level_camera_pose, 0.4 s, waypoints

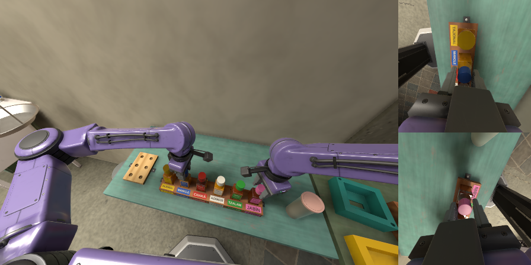R 220 481 183, 0 100 0, 20 0 -98, 38. L -57 481 248, 0 100 0, 36 0 93, 37. Base. Head 5 46. Camera 1361, 0 72 69, 100 0 0
R555620296500600500520500402038 L486620312500600500536500593037 B500500500 E500500

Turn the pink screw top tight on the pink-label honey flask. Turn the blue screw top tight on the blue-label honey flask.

R555620296500600500592500460038 L486620312500600500445500584037 E501500
